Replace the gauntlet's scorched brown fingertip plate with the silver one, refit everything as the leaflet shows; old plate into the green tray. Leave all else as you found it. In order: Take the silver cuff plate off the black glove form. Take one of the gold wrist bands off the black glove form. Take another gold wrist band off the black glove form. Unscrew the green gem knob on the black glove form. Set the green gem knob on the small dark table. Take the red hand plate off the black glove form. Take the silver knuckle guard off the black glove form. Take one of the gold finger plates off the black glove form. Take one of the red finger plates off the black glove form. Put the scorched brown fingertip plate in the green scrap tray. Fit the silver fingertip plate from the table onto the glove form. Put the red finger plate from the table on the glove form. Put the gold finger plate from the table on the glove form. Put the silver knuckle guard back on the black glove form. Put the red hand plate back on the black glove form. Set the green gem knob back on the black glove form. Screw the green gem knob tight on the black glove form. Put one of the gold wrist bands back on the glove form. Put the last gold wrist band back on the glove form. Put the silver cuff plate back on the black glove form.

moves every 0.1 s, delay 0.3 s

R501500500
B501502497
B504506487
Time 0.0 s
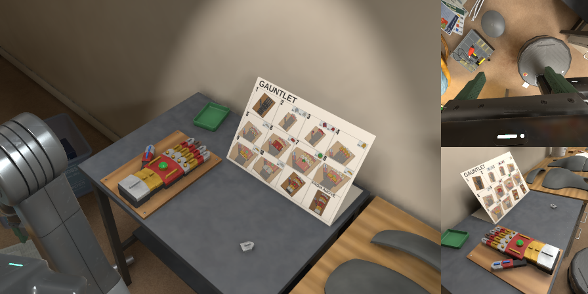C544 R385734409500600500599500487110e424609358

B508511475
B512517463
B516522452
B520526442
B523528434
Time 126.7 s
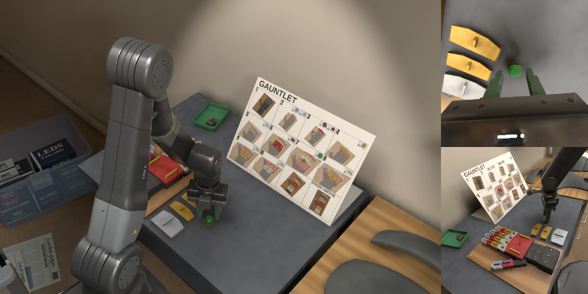C544 R484763452500600500598500480042e455619430

R500513500
R500509499
R500506499
R500503499
hold
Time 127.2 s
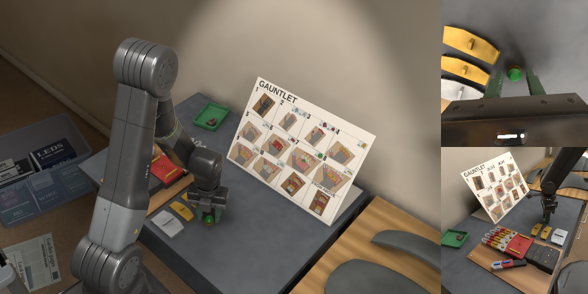C544 R484768452500600499598500480042e457622435

R499500499
R499500499500500500460
R500500499500500500460
R500500499500500500460
hold
R499499500500500500462
hold
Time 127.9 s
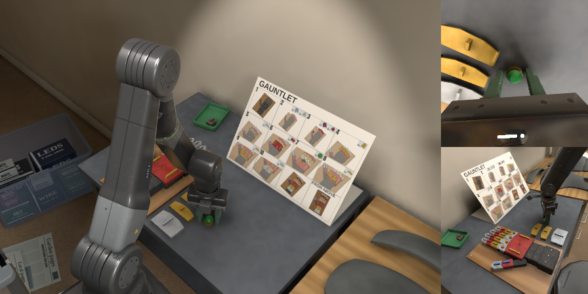C544 R484769452500600499598500480042e458623436

hold
R500500499
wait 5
R498493501500498500500
R495487505500495500500
R487482515501490500500
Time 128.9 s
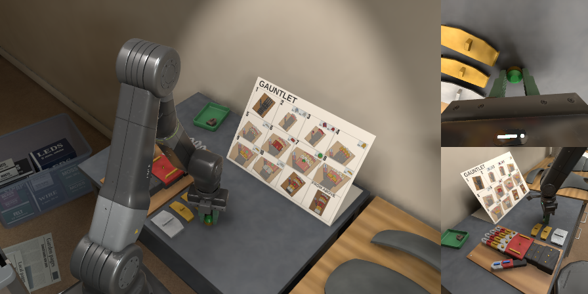C544 R484769452500600499598500480029e458623436

R478480526500486500500
R471480534500483500500
R468483537500482500500
R467484538501481500500
R467485538501481501500
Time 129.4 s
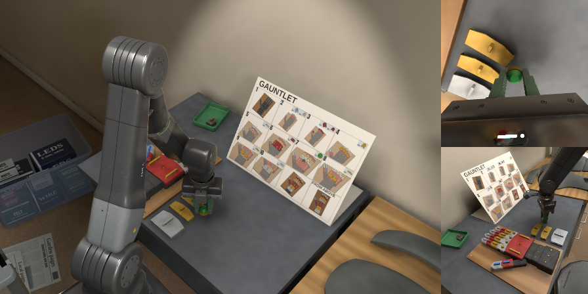C544 R477761460500600499600500496029e448619432

R468485538500482501500
R468486538500482501500
R468488538500481500500
R469492536501482500500
R476500527501486501500
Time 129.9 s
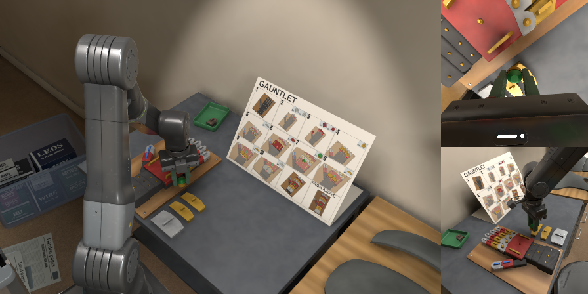C544 R459753481501600499595500531029e436618434

R486507516500490501500
R494507507
R498502501501499500500
R500499499501500500500
hold
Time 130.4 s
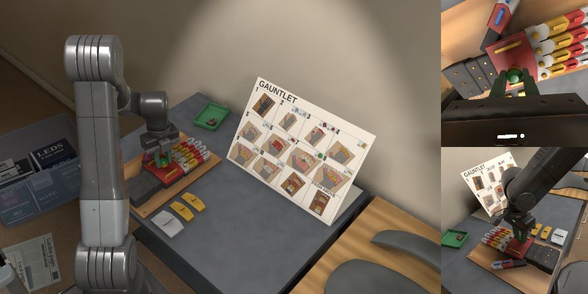C544 R447752496500600499584500555029e431622440

R501500499
R501502499
R501505498
R501505498
R501504498
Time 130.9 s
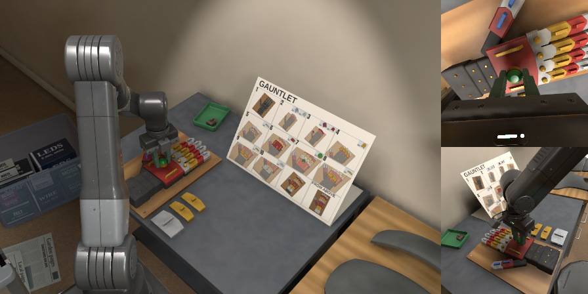C544 R447753496500600500583500555029e431622441

R500503498
R500503499500504500500
R500502499500522500500
R501500499500541500500
R501500499500550500500
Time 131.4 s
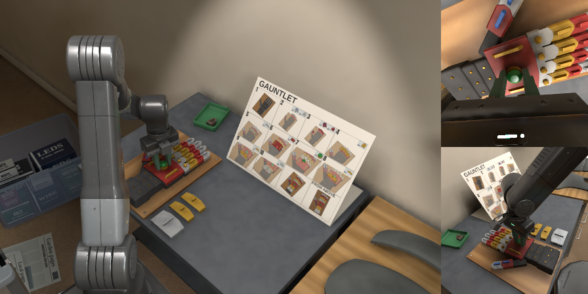C544 R447755496500600500584500554029e431623442

R501500499500552500500
R501500499501552500500
R500500499501552500500
R500500499500552500500
R500500499500552500500
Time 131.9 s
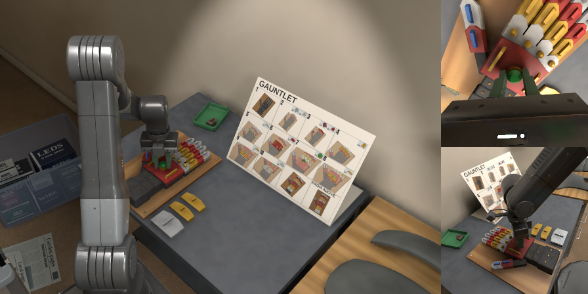C544 R447756496500600500597500478029e431623442

R501500499500552500500
R501500499500552500500
R501500499500552500500
R501500499500552500500
R501500499500552500500
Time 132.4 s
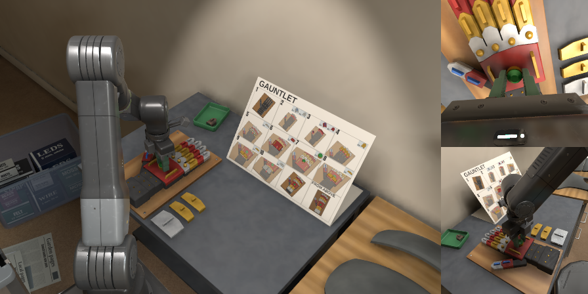C544 R447756496500600500536500407029e431623442

R500500499500552500500
R500499499500552500500
R501499499500553500500
R501499499500553500500
R501499499500548500510
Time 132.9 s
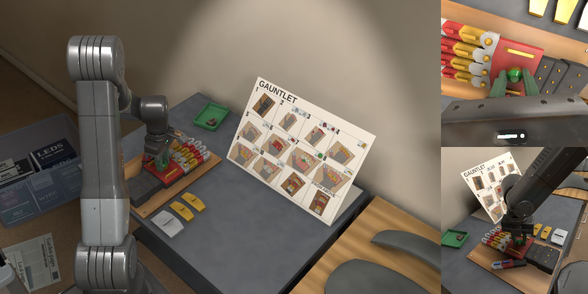C544 R447756496500600500443500418029e431623442

R501499499500530500508
R501499499500511500500
hold
hold
hold
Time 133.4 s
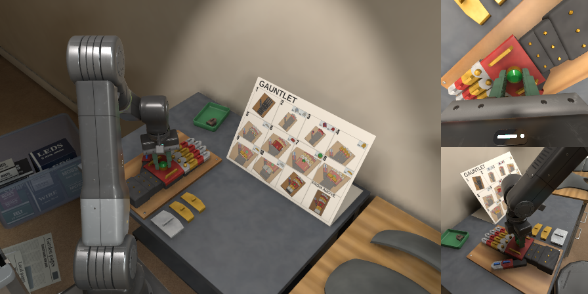C544 R447756496500600500402500480039e431623442

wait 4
R500500498
hold
hold
hold
R501499499500477500500
R501499499501454500500
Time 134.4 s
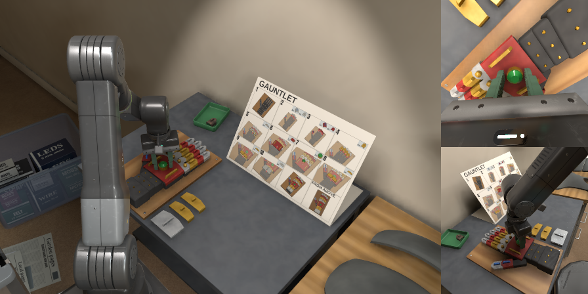C544 R447756496500600500402500480037e431623442

R500499499501445500500
R500499498500445500500
R500499499500445500500
R500499499500444500500
R500499499500444500500
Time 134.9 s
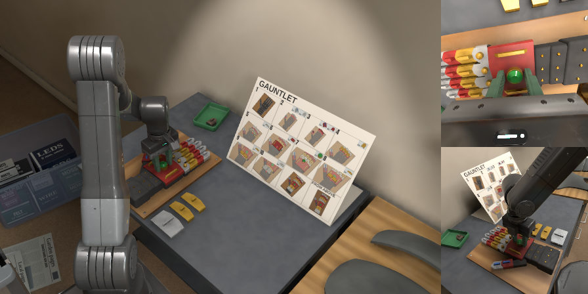C544 R447756496500600500442500419037e431623442

R500499499500445500500
R500500499500445500500
R500500499500444500500
R501499499500444500500
R501499499500445500500
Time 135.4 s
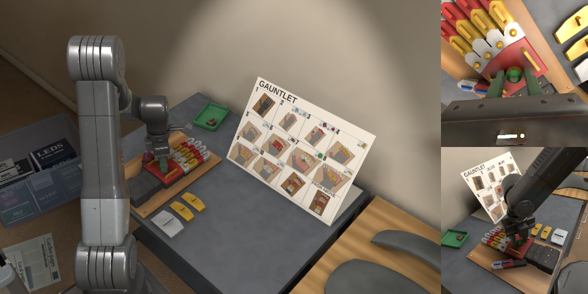C544 R447756496500600500541500409037e431623442

R500499498500445500500
R500499499500444500500
R500499499501444500500
R500500499500445500500
R500499498500445500500
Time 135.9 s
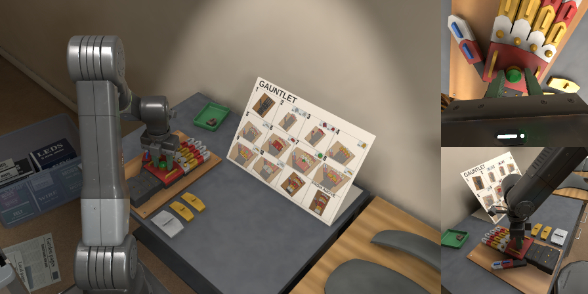C544 R447756496500600500599500490037e431623442

R500499499500445500500
R501499499500445500500
R500500499500444500500
R500500499501444500500
R500499499501444500500
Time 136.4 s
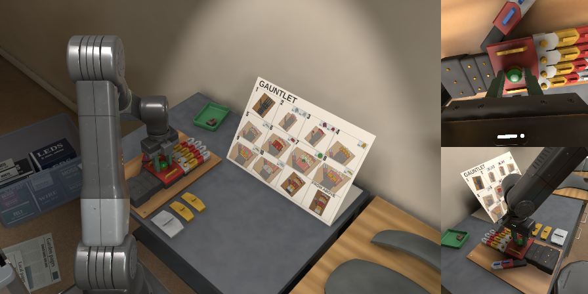C544 R447756496500600500559500580037e431623442

R501499499500445500500
R501499499500445500500
R500499499500445500500
R500499498500444500500
R500499499501444500500
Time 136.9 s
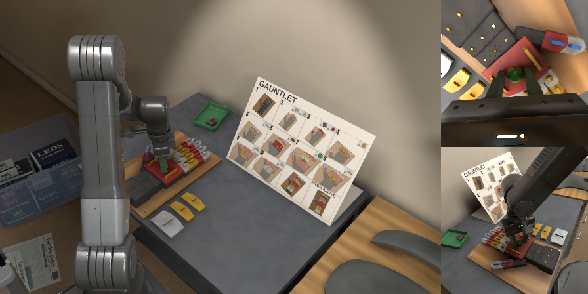C544 R447756496500600500460500592037e431623442

R500500499501448500500
R500499499500468500500
R500499499500489500500
hold
R500500498500500500464
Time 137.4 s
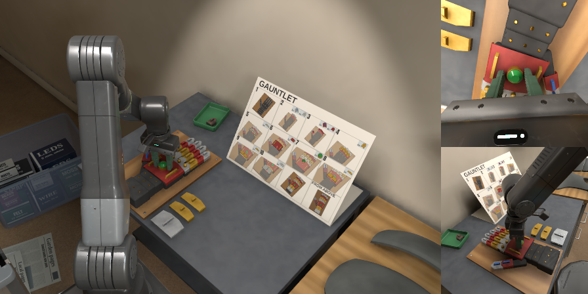C544 R447756496500600500403500526037e431623442

hold
R500499499
hold
R501499499
hold
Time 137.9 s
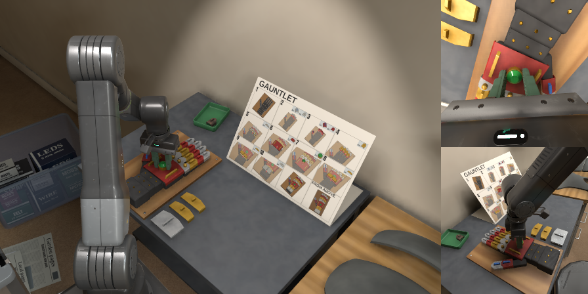C544 R447756496500600500403500524029e431623442

hold
R501499499500523500500
R501499499500547500500
R501499499500556500500
R501499499500556500500
R502499499500556500500
R502499499500556500500
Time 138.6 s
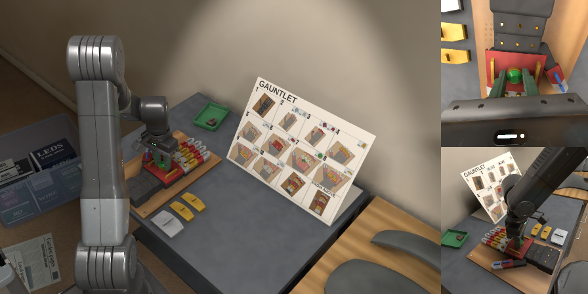C544 R447756496500600500429500571029e431623442

R502499498500556500500
R502499498500556500500
R502499498500556500500
R502499498500556499500
R502499498499557500500
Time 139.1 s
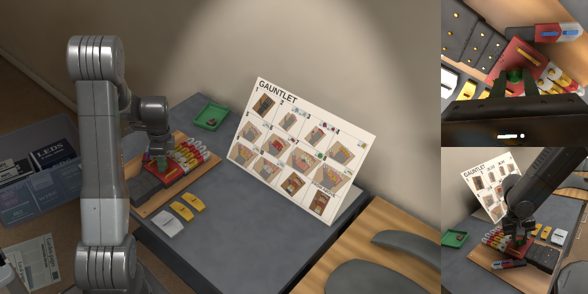C544 R447756496499600500525500597029e431623442

R502499498499557500500
R502499497499556500500
R501499497499556500500
R501498497499556500500
R501498497499556500500
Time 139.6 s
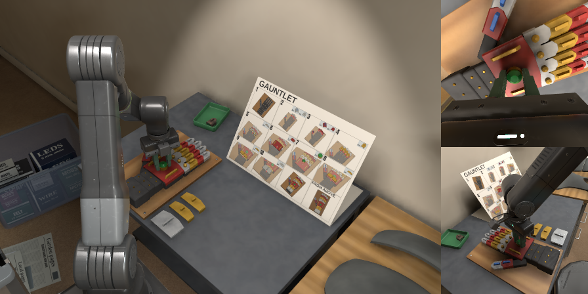C544 R447756496500600501596500527029e431623442

R501498497499556500500
R501498497500557500500
R501498497500557500500
R501498498500556501500
R501498498500556501500
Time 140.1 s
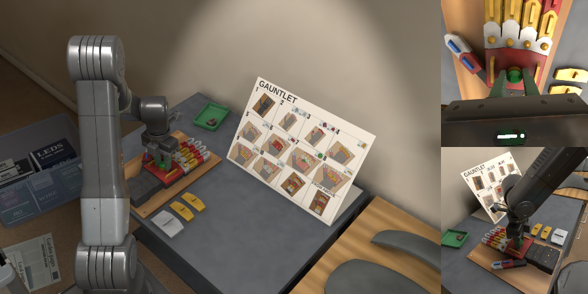C544 R447756496500600501572500430029e431623442

R500498498500556500500
R500498498500556500500
R500498498500556500500
R500498498500556500500
R501498498500556500500
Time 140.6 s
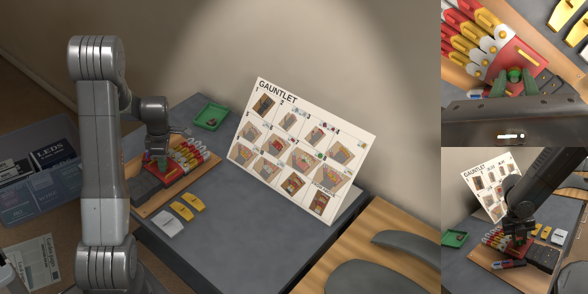C544 R447756496500600500476500403029e431623442

R501498499500556500500
R501498499500552500510
R501498499500532500508
R501498499500511500500
hold
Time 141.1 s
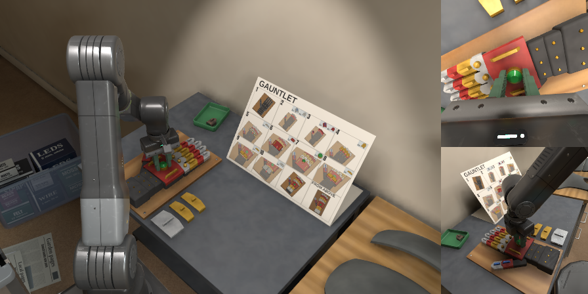C544 R447756496500600500404500470029e431623442

hold
hold
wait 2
R500499499500477500500
R500499499500454500500
R500500499500445500500
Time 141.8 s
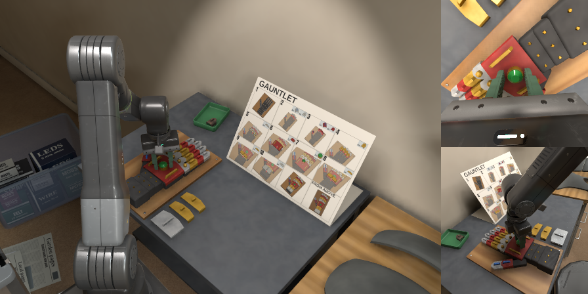C544 R447756496500600500402500480037e431623442

R500500499500445500500
R500499499500445500500
R500499499500444500500
R500499499500444500500
R500500499500445500500
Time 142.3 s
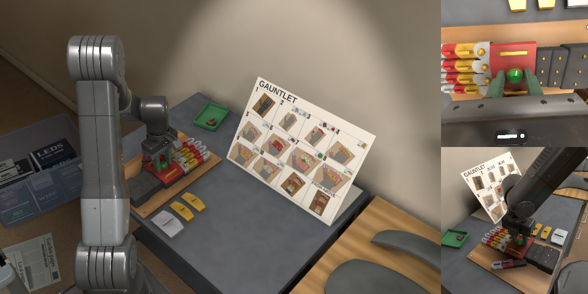C544 R447756496500600500451500413037e431623442

R500500499500445500500
R500499498500444500500
R500499498500444500500
R501499499500445500500
R501500499500445500500
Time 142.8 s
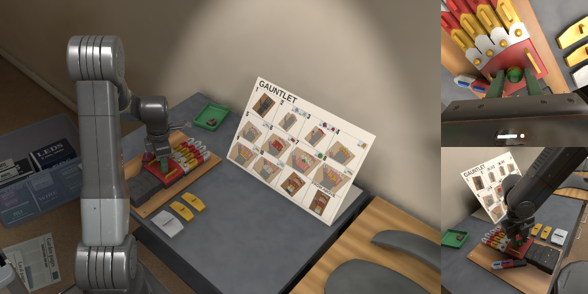C544 R447756496500600500550500414037e431623442

R500499499500445500500
R500499499500444500500
R500499499500444500500
R500500499500445500500
R500500499500445500500
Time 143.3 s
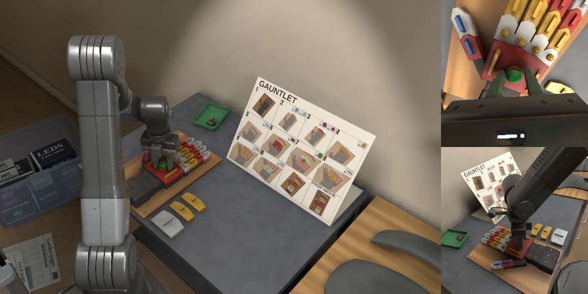C544 R447756496500600500600500500037e431623442

R500499499500444500500
R500499499501444500500
R500499499501445500500
R500499499500445500500
R500499499500444500500
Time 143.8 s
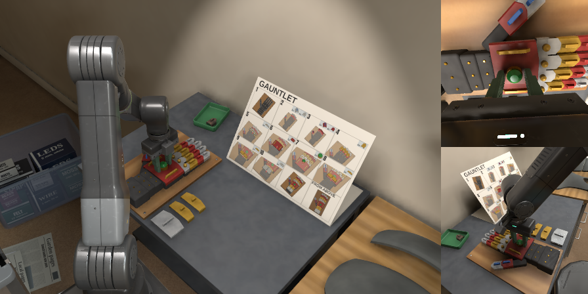C544 R447756496500600500550500587037e431623443

R500500499500444500500
R501500499501445500500
R500499499501445500500
R500499498500445500500
R500499499500448500500
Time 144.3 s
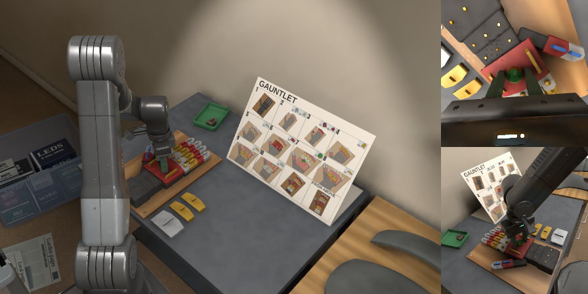C544 R447756496500600500451500587037e431623443

R500500499501467500500
hold
hold
R500499499500500500464
hold
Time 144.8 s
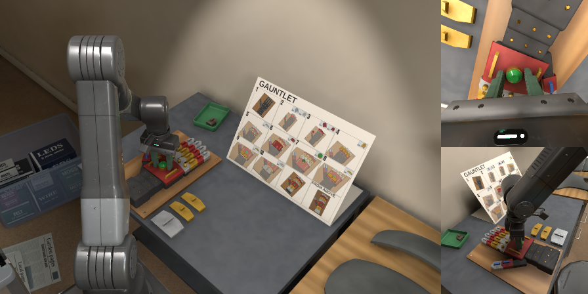C544 R447756496500600500403500524037e431623443

hold
R501499499
hold
hold
hold
hold
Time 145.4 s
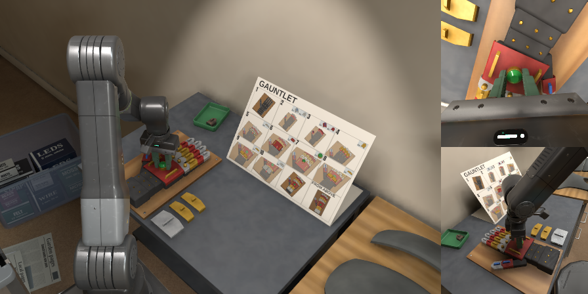C544 R447756496500600500403500524028e431623443

R500499499500523500500
R500499499500547500500
R500499499500555500500
R500499499500555500500
R500499499500555500500
R500499499500556500500
R500499499500556500500
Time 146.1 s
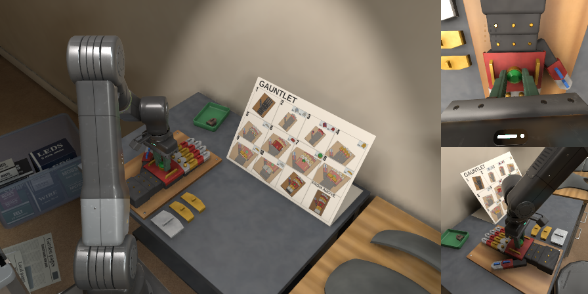C544 R447756496500600500437500578027e431623443

R500499499500556500500
R500499499500555500500
R500499499500555500500
R500499499500556501500
R500499499500556501500
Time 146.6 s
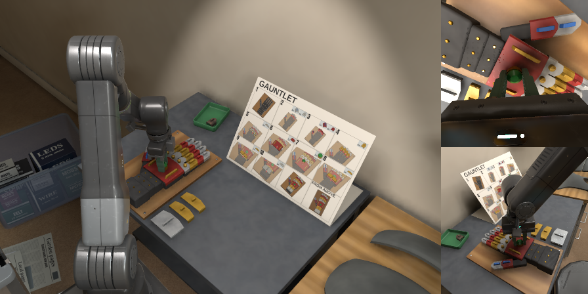C544 R447756496500600500536500593027e430623443

R500499499500556500500
R500499499500555500500
R500499499500555500500
R500499499500556500500
R500499499500556500500
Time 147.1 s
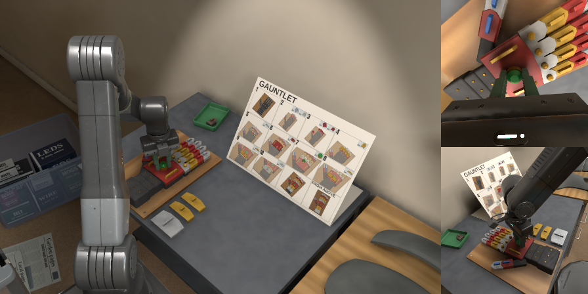C544 R447756496500600500599500516027e431623443

R500499499500555500500
R500499499500555500500
R500499499500556500500
R500499499500556500500
R500499499500556500500
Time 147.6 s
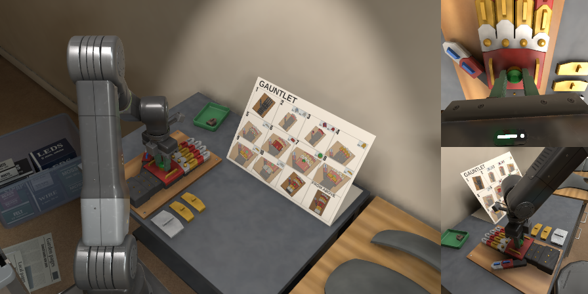C544 R447756496500600500564500423027e431623443

R500499499500555500500
R500499499500555500500
R500498499500556500500
R500498499500556500500
R500498499500555500500
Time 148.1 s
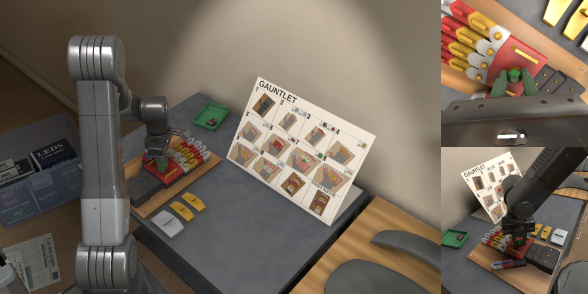C544 R447756496500600500466500406027e431623443

R500498499500552500510
R500498499500533500509
hold
hold
R500500499500500500500
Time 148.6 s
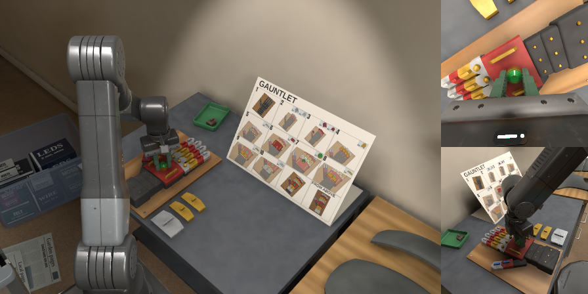C544 R447756496500600500403500476027e431623443

hold
hold
hold
hold
hold
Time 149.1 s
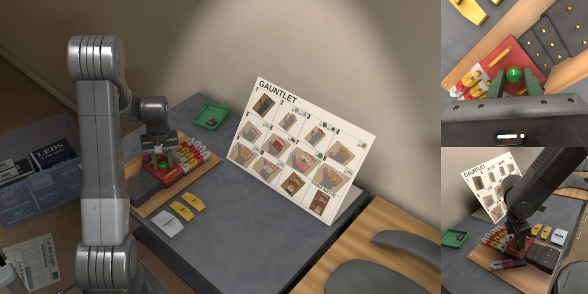C544 R447756496500600500402500480036e431623443

R500499498500477500500
R500499498500454500500
R501499499500445500500
R501499499500444500500
R500499499500444500500
R500499499501445500500
R500500499500445500500
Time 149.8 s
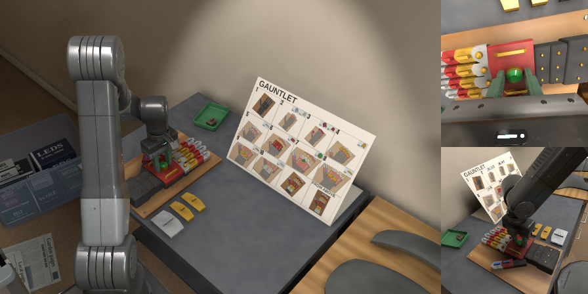C544 R447756496500600500442500418036e431623443

R500500499500445500500
R500499499500444500500
R501499498500444500500
R501499498500445500500
R500499499500445500500
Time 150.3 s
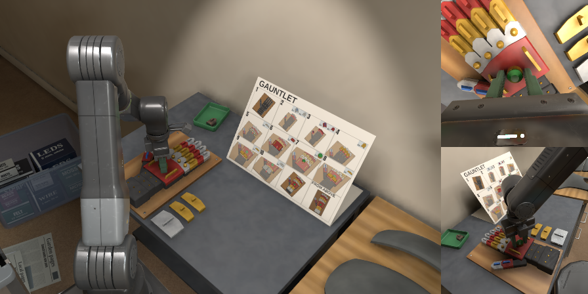C544 R447756496500600500541500409036e430623443

R500499499500444500500
R500499499500444500500
R500500499500445500500
R500500499500445500500
R500499499500444500500
